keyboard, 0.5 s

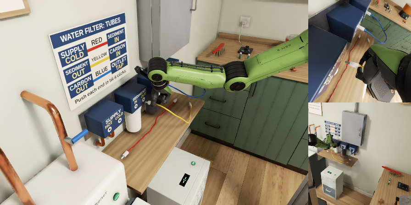R 3 530 735, -27 96 -12, 56 26 79, 0, tips 17 36 106, 19 54 108, 7 45 63, -10 43 55. Base. Camera 701, 0 57 82, 100 1 0

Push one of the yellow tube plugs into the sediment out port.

> a7 r2 w7 i1 e4 j4 thumb 0 1 -1 index 0 -1 -2
